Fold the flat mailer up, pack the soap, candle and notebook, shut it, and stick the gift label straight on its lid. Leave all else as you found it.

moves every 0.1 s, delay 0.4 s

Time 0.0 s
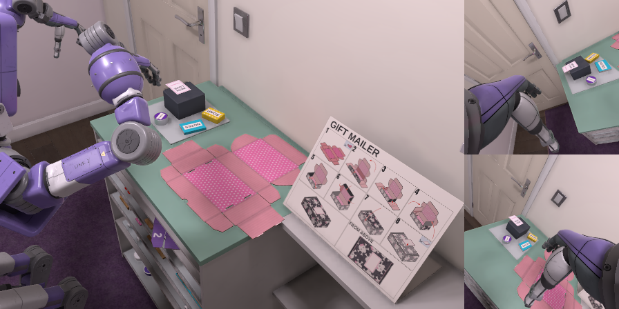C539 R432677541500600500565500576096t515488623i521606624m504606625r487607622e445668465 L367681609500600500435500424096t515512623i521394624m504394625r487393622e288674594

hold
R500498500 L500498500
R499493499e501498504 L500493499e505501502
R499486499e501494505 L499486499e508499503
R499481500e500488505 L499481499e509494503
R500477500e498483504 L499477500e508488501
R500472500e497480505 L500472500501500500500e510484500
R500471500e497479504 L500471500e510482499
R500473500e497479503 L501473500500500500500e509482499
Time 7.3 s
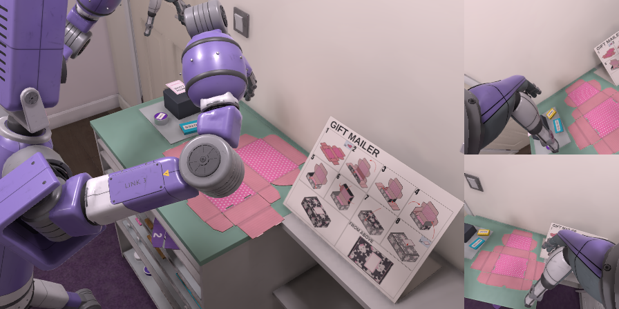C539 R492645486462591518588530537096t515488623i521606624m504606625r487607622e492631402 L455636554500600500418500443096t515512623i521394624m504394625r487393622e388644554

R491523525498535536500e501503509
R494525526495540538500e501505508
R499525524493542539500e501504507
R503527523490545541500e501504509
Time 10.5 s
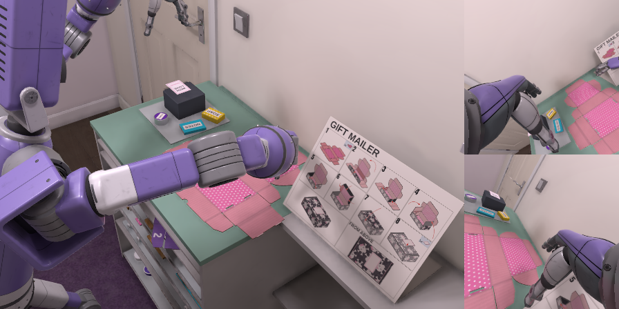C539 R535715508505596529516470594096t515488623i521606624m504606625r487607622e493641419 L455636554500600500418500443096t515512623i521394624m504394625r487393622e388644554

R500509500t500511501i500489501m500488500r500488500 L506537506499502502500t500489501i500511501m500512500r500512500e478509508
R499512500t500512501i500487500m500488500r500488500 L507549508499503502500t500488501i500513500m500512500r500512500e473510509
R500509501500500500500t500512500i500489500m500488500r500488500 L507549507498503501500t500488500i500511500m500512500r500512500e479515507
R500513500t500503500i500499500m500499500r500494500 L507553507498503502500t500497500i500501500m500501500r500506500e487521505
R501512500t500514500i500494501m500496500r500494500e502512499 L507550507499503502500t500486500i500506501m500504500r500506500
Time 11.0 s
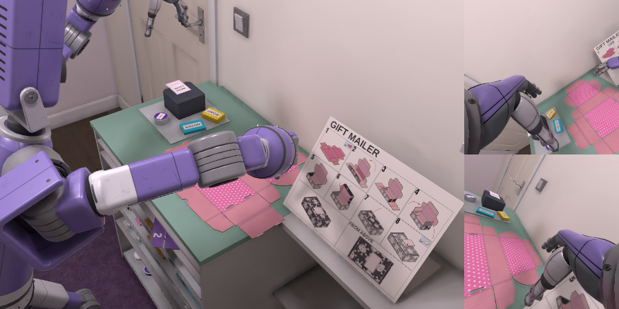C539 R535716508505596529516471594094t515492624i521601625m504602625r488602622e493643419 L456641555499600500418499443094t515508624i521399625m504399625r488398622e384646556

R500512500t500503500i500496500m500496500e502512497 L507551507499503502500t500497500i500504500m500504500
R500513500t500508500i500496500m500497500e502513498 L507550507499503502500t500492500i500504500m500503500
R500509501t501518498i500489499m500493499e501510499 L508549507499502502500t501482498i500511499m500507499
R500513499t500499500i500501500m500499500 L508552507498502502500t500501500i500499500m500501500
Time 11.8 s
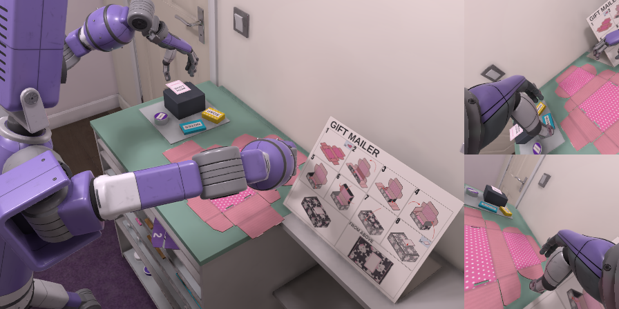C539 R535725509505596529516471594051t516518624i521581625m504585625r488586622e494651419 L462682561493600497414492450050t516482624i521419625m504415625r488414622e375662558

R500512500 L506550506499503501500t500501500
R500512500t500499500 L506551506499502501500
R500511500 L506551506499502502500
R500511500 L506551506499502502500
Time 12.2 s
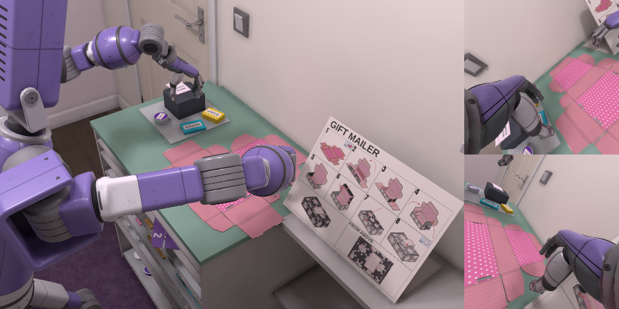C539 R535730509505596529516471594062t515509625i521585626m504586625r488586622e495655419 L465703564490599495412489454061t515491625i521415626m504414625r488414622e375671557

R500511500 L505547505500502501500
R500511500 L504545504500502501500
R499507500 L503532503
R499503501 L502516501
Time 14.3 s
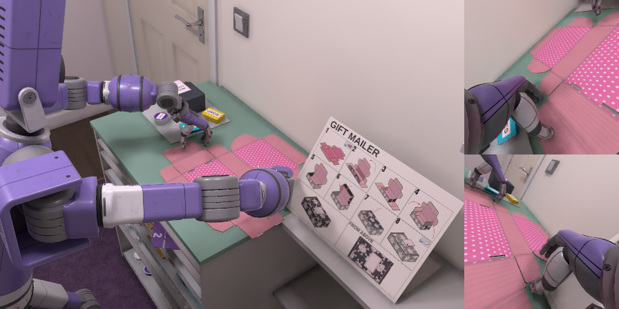C539 R534747508505596528516471594061t515510624i521585626m504586625r488586622e493669422 L469748567487599494410486459061t515492625i521416625m504414625r488414622e380688551

R496504500 L498503496i501497500
R492502500t499497500 L497500492
R489501496502499500500 L495500489499502502500
R486500490503498500500t502496500 L491500488499504501500
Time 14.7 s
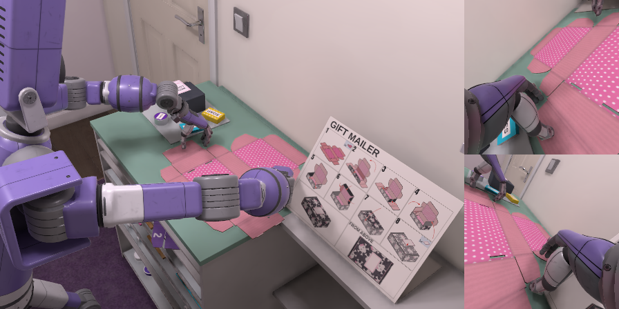C539 R535747508505596528516472594062t515509624i521585626m504586625r488586622e493669422 L469748567487599494410486459062t515492625i521416625m504414625r488414622e379688551

R483500482505498500500t503496500 L486500486500506501500
R478500476507497499500 L482500483500507501500i500501500
R475500472508497499500t504497500 L480500480500508501500i500502500
R475500472508497500500t504496500 L480501479499508500500
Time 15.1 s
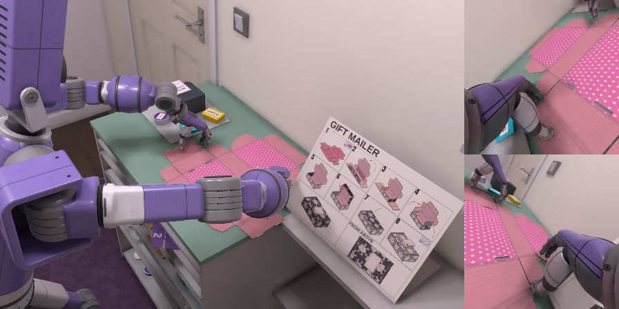C539 R531747506505595529515470594062t513509624i521585626m504586625r488586622e494668417 L467748563486599494409485461063t515492625i521412625m504414625r488414622e377688552

R475500472507497500500 L480501480499509500500i500503500
R475500472507496500500 L480501480499509501500
R475500473508496500500 L480501480500509501500i501503501
R476500473508496500500 L480501480500508501500
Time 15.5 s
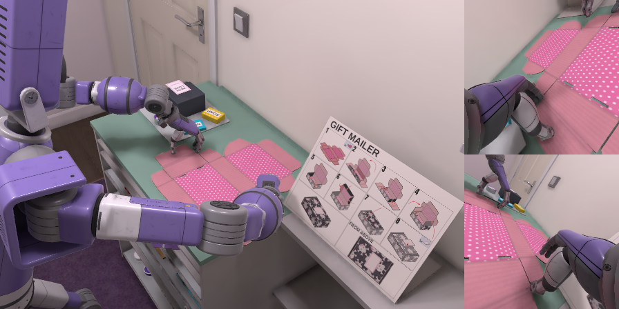C539 R522746497505592539511461591062t514509624i521585626m504586625r488586622e495672398 L459748556486599496406485471063t515492625i521413625m504414625r488414622e369687553

R476500472507497499500 L480501480499508501500e484492503
R476500472507497499500 L480502480499508501500e485493502
R476500472507497500500 L481502480499509500500
R476500473507496500500t501497501 L481502480500508501500
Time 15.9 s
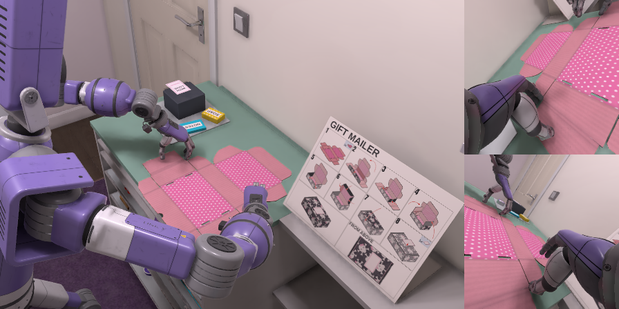C539 R512745486503588548506452588063t516508624i521585626m504586625r488586622e491678381 L451748548485599498403485483062t515492625i521415626m504414625r488414622e361686553

R479500477507497500500 L484501484500507501500
R485500482505497501500 L488501488499506501500
R492496490504497501500t500496500 L494496495499505501500i501501499
R499491496504497500500 L499491501500504501500
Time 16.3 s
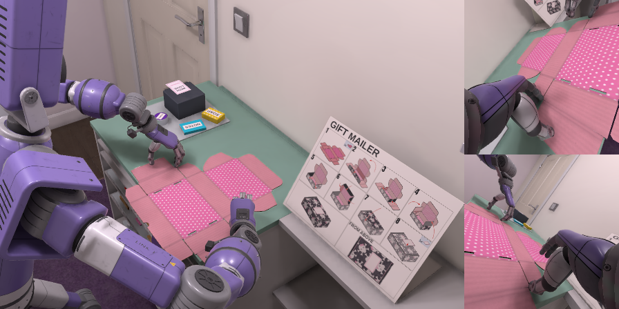C539 R503744475502583556502444583063t516508624i521585626m504586625r488586622e484683367 L444748540485599500401485494062t515492625i521415626m504414625r488414622e354684554

R501490499504498500500t500498499 L502490503500503500500i500500499
R501494499t499502499 Li499499500
L500498501
hold
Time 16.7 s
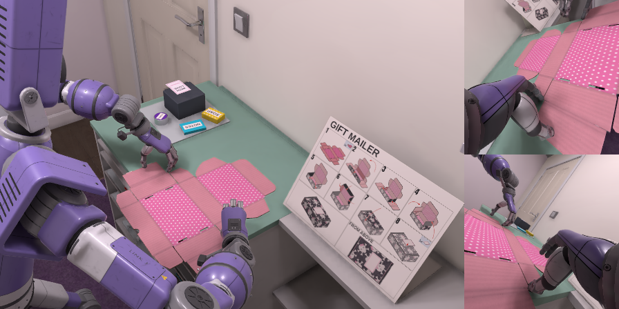C539 R499742471499579561499439579065t516505625i521585626m504586625r488586622e480683362 L440746537484599500401484501062t515492625i522416625m504414625r488414622e352682554

hold
Rt500501500
R498499500t500503500i500499500m500498500r500498500 L501500499500501500500t500503500i500497500m500498500r500498500
R483497500504501500500t500506500i500496500m500495500r500495500 L510498493500507499500t500505500i500494500m500495500r500495500
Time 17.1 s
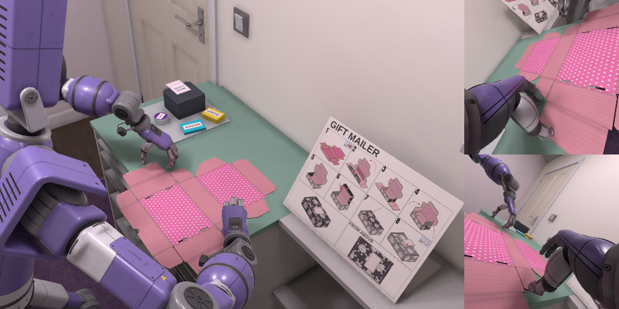C539 R499741471499578563499437578063t515507624i521585626m504586625r488586622e480683362 L441745538485599500401484502062t515492625i521415625m504414625r488414622e352682554

R466495499509502500500t500506500 L520495486499515498500t500505500
R455498495509502500500t500505500i500496500m500495500r500495500 L526496482498519497500i500497500
R453501491507502499500t500504500i500495500m500495500r500495500 L527498481498520496500
R452504488505502499500t500504500i500495500m500495500r500495500 L526501481498520496500
R452505487505502500500t500504500i500495500m500495500r500495500 L527501482499520496500
R453505488505502500500t500504500i500494500m500495500r500495500 L526502482499519496500
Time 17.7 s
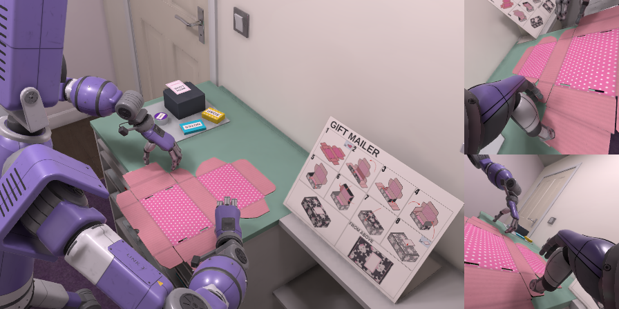C539 R490739471500573568500432573054t515513624i521582626m504581625r488582622e474687357 L446743534486599501402486516071t515496625i521410625m504410625r488409622e358684554

R452506488505502500500t500504500i500494500m500495500r500495500 L527503481498520496500
R452506488505502500500i500494500m500495500r500495500e468512485 L526503482498520497500e532505493
R452505488505502500500t499503500i500494500m500495500r500495500e469510487 L526502482498520497500e533504492
R452505488505502500500t499503500i500494500m500495500r500495500e469508488 L527502482499520496500
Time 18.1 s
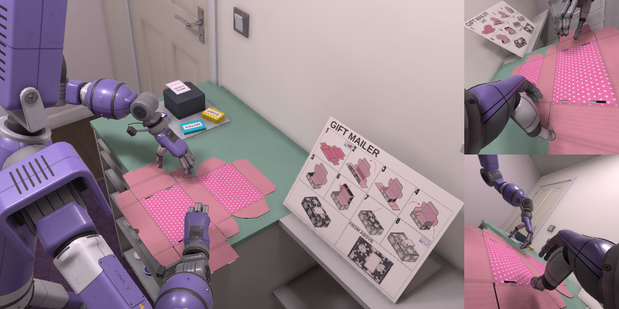C539 R471740466502568573502427568044t515517624i521576626m504575625r488576622e462694348 L457744527492600502410492543073t515497625i521409625m504409625r488409622e370687553

R452505488505502500500t500504500i500494500m500495500r500495500e468508490 L526503482498519496500
R454507490505502500500t500504500i500494500m500495500r500495500e470508493 L517507488499513497500
R456510492506502500500t500504500i500494500m500495500r500495500e473512498 L507512495
R468519501510501499500t500504500i500494500m500495500r500495500e481522510 L500513501
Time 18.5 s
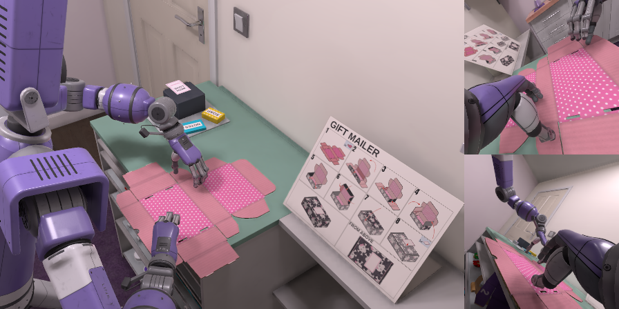C539 R452742461505563578504422562033t515521624i521569626m504569625r488570622e448698342 L468745519497600501426497567073t515497625i521409625m504409625r488409622e383690549

R477530509514500499500t500504500i500493499m500495500r500495500 L498512502
R484535515517499499500t500504500i500493499m500495500r500495500 L498509502
R484535516517499499500t500504500i500494500m500495500r500495500 L497512503
R484535517516500499500t500505500i500496500m500495500r500495500 L497512504
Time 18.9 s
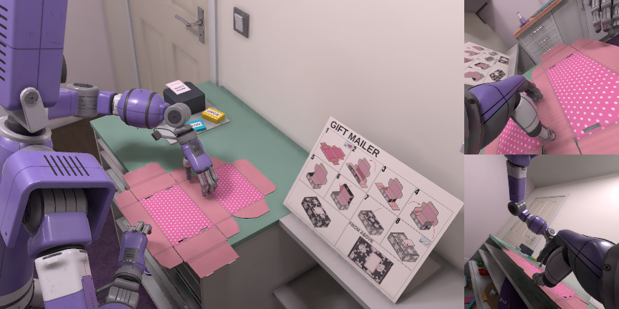C539 R434745458508556583505417556022t515525624i521561626m504563625r488564622e437703342 L474748515500600500436500577073t515497625i521409625m504409625r488409622e389692546

R486535518516500498500t500505500i500496500m500495500r500495500
R500525523511500499500t500505500m500495500r500494500 L497512503t499500500m499500501
R514512528506499499500t500505500m500495500
R517488522t500505500m500497500
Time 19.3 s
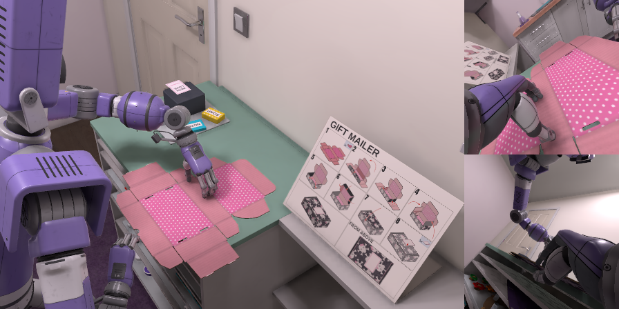C539 R427758463509534593503406534011t515530624i521554626m504557625r488558622e431720357 L474749515501600500436500577073t516497625i521409625m505409625r488409622e389692546

R509467510499500500500t500505500 Lt499501500
R503454501t500505500
R503452501t500505500 Lt498501500m498501502
R507453504t500504499i500497499m500499499e510486481
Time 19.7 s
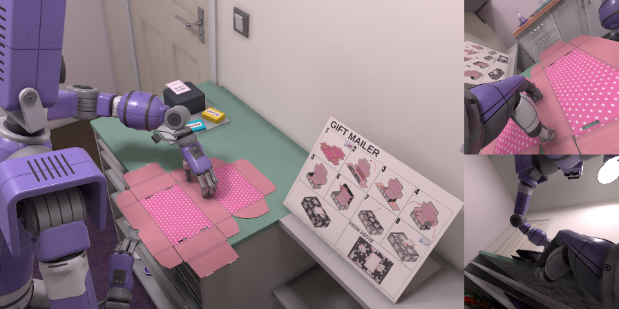C539 R427765473509520598501402520000t515536624i521551625m504551626r488551622e430728370 L474749515501600500436500577073t516497624i521409625m505409625r488409622e389692546

R512453508t501513495i499492497m500496498e512488486
R515455510t502518492i499489495m500495497e512491491
R517457512t501508497i499494498m500498499
R521460515t501502499i500497499m500501500
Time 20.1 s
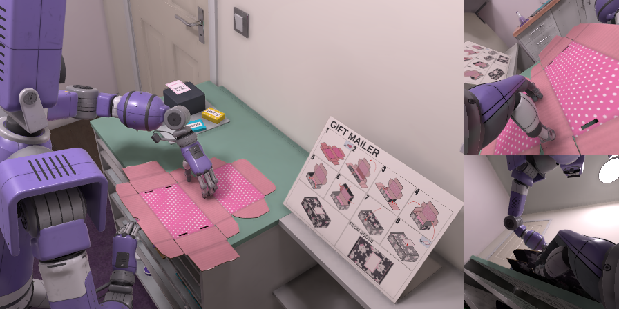C539 R429747474509522597502402521000t515540625i521551626m504550625r488550622e433721360 L474749515501600500436501577073t515497624i521409625m504409625r488409622e389692546

R526463518t501501499i500497499
R527468519i500497499
R526474517m500499500
R522481515 Lt498501500
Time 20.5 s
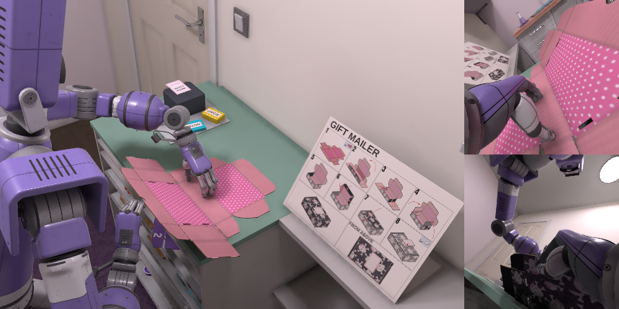C539 R435729478509522597502402521000t515543623i521551626m504549624r488550621e437719358 L474749515501600500437501577073t515497624i521409625m504409625r488409622e388693546

R521485514
R519488513 Lm499501501
R519490512
R512494509
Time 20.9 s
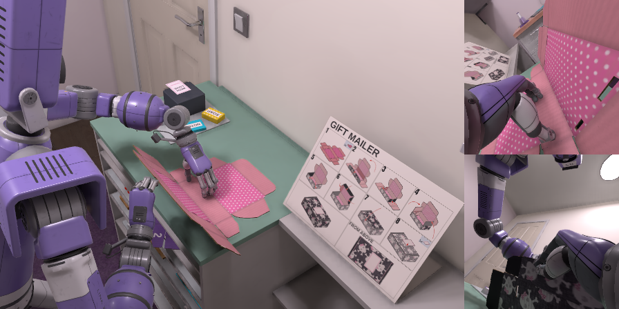C539 R445716485509521597502402521000t515541623i521551626m504550625r488550621e442719361 L474749515501600500437501577073t515497624i521409625m504409625r488409622e388693546

R506497505
hold
hold
R501501501
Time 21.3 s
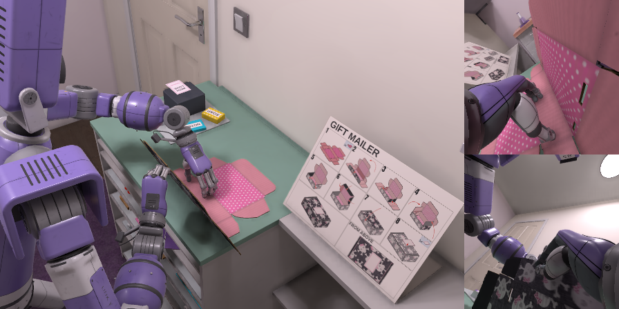C539 R452712490509521597502402521000t515541623i521551626m504549625r488549621e446720365 L474749515501600500436501577073t515497624i521409625m504409625r488409622e388693546

Lm499501500
hold
R502502502
hold
Lt498502500
R501501502 Lm499501501
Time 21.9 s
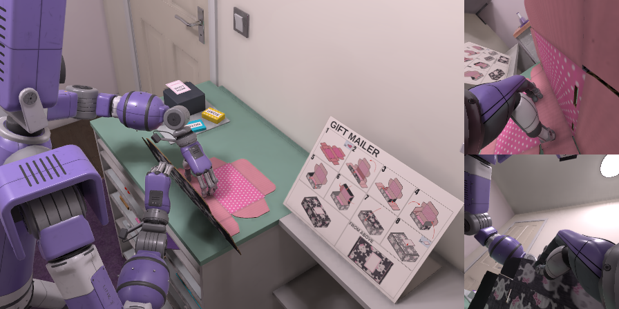C539 R452711490509521597502402521000t515541623i521551626m504549625r488549621e446720366 L474749515501600500436501577073t515497624i521409625m504409625r488409622e389692546

hold
R494505497t501504500
R481513488
R472520481
R473522483
R479522486 Lm500501502
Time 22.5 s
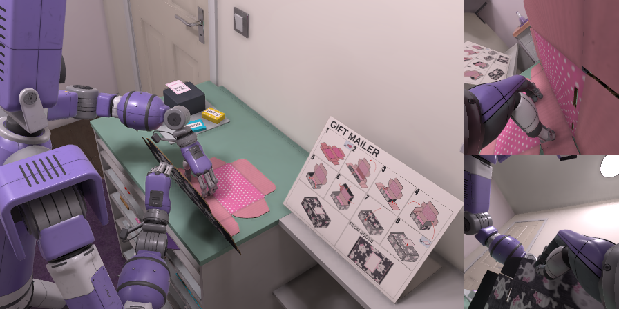C539 R452712491509521597502402521000t515541623i521551626m504549625r488550621e446720365 L474749515501600500436500577073t515497624i521409625m504409625r488409622e389692546

R482522488t500502499
R483523489 L498511503t497502500
R484524490 L498508502
R486525491t501503499e496501499 L499504500
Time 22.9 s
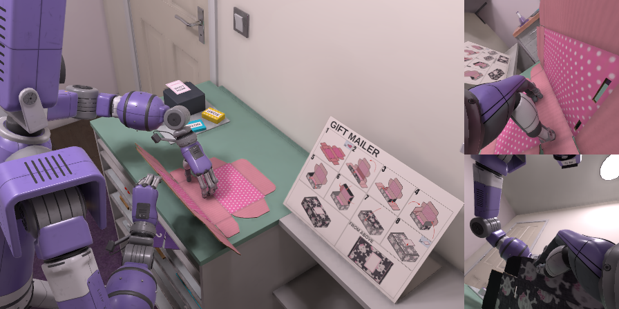C539 R442719484509521597502402521000t515541624i521551626m504549625r488551622e439719359 L474749515501600500436500577073t515497624i521409625m504409625r488409622e389692546

R487526492t501504499e497501501 L501501499m499500501
R486525486 L501492498t500501499m499500500
R484522472 L501479499t502496500i500503500m500501499
R485516469 L500475500t503490501i500506501m500502499
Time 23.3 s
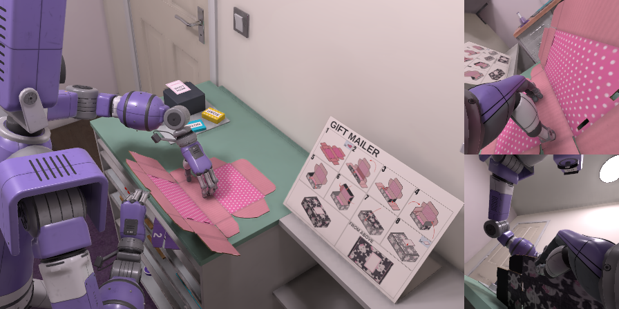C539 R435728479509521597502402521000t515541624i521551626m504549625r488551622e436719358 L474749515501600500436501577074t514498625i521409625m504409626r488409622e388693546

R491508481 L500484500t502499500i500499500m501499499
Lt501502500i500498500m500498500
Rt500503499
Li500499500
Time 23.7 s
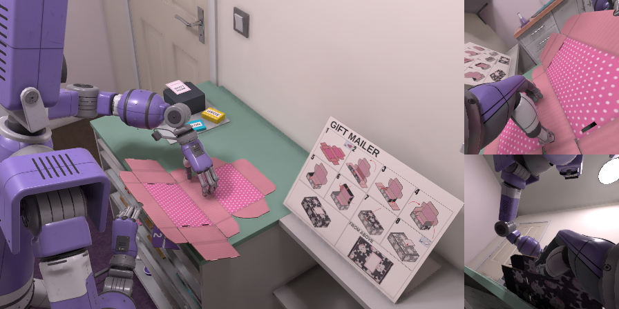C539 R429738470509521597502402521000t515541624i521551626m504549625r488551622e434717354 L475743515501600500436501577072t514497624i521411625m504411626r488409622e389690547

hold
hold
R499499500
hold
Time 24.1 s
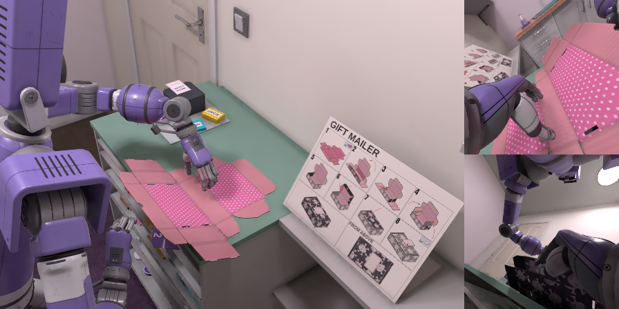C539 R428739468509521597502402521000t515541624i521551626m504549625r488551622e433716353 L474741515500600500436500577072t515497624i521410625m504409625r488409622e389689547

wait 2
R513502482506501506500t501503499 L498497499497493500500t500495500i500505500m500505500r500505500
R525504464511503511500 L496493498493486500500
R532506455514503513500 L494491497491483500500i500505500m500505500r500505500
R532506455515504514500 L494492496491483499500t500496500i500505500m500505500r500505500
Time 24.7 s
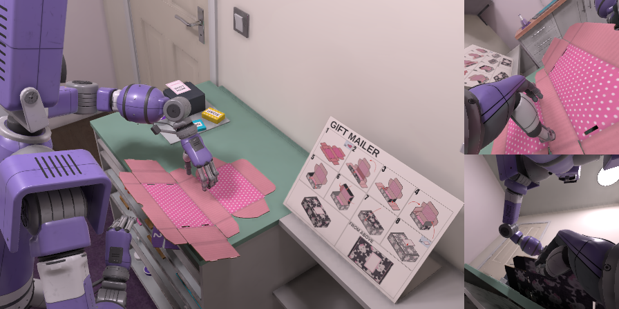C539 R427738468509521597502402521000t514541624i521551626m504549625r488551622e433716353 L474741515500600500436500577073t515497624i521410625m504409625r488409622e389689547

R533505455515504514500 L494492497491483499500t500496500i500505500m500505500r500505500
R533505457513504514500 L494492497491483499500t500496500i500505500m500505500r500505500e480499506
R537503461507503515500 L495491497491483499500t500496500i500505500m500505500r500505500
R543501465500502518500 L494492496490483499500t500496500i500505500m500505500r500505500
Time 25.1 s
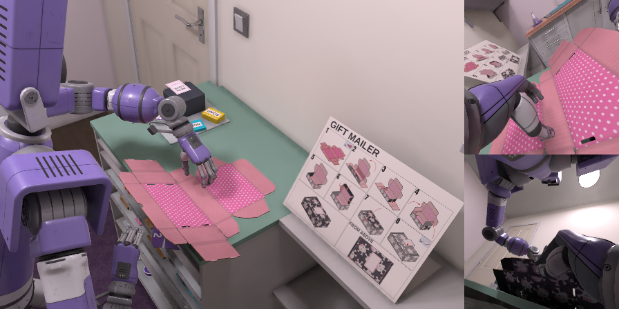C539 R437739454510508599516402506000t515541624i521551626m504549625r488551622e435713350 L473738513501600491423507564063t515492624i521415625m504414625r488414622e382690549

R547499467495501519500e523470482 L494492497490483499500t500496500i500505500m500505500r500505500
R548498469494501519500 L494492497491482500500t500496500i500505500m500505500r500505500
R546498476494501518500 L495492496491483500500t500496500i500505500m500505500r500505500
R544497484494501519500 L495492496491483499500t500496500i500505500m500505500r500505500
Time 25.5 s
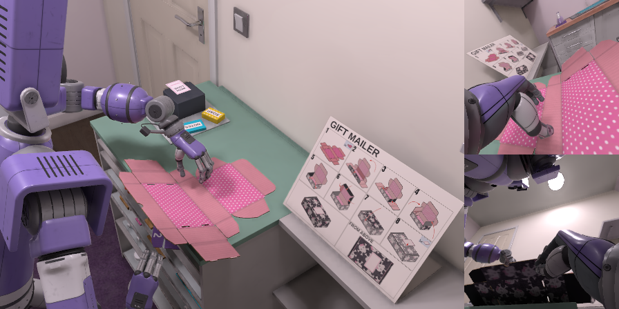C539 R451740438514497599536407492000t515541624i521551626m504549625r488551622e438708346 L471735512507598480411515542052t515488624i521421625m504420625r488420622e374690551

R543496496494501520500 L494496496491483499500t500496500i500505500m500505500r500505500
R539495506494501519500 L494499497491483500500t500495500i500505500m500505500r500505500
R538494512494501519500 L494501496491483500500t500495500i500505500m500505500r500505500
R539494513494500519500 L494500496491482499500t500495500i500505500m500505500r500505500
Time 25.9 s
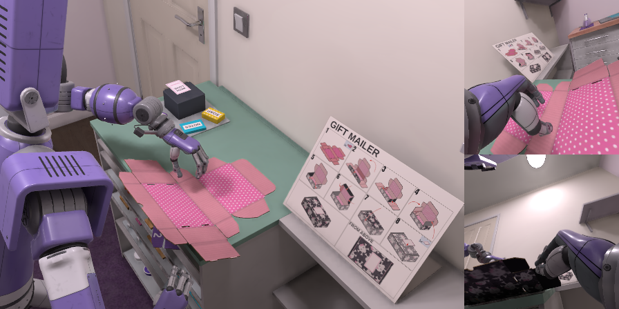C539 R471740426513509599559419500000t515541624i521551626m504549625r488551622e448695340 L469731510514594469403520517041t515483624i521427625m504427625r488426622e367691551

R538494513494499519500 L493501496491482499500t500495500i500505500m500505500r500505500
R535495514493498518500 L493500496491483499500t500495500i500505500m500505500r500505500
R531496518493496517500 L494500496491483500500t500495500i500506500m500505500r500505500
R527496521493494517500 L494500496491483500500t500495500i500506500m500505500r500505500
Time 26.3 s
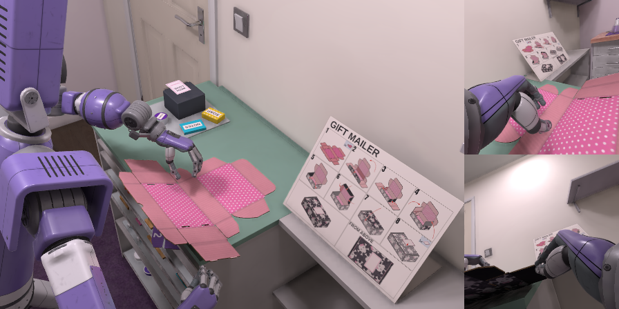C539 R487738429510521597579439505000t515541624i521551626m504549625r488551622e455686340 L467730508523590462403521491030t515478625i521433625m504433625r488432622e361695549

R524497522493492517500 L494501495491482499500t500495500i500506500m500505500r500505500
R523498522493491516500 L494501495491483499500t500495500i500506500m500506500r500505500e490518485
R523499522494491516500 L494500495491483499500t500495500i500506500m500506500r500505500e492517484
R524499523494492516500 L495500496491483499500t500495500i500506500m500506500r500505500
